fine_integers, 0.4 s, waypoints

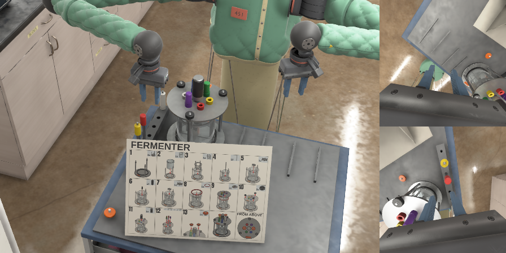R 691 -235 239, 0 1 -100, -4 -100 -1, 36. L 588 212 289, 0 0 -100, 46 -89 0, 40. Base. Camera 1897 184 1304, -71 -17 -68, -25 97 2
69110,-23483,23914,-31354,551,58,3560,58836,21167,28932,30512,7429,-4,3979,0,0,0

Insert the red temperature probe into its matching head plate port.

70942,-25726,21731,-31435,552,-64,3860,58864,21128,28929,30520,7431,-8,3979,1,-6,-4
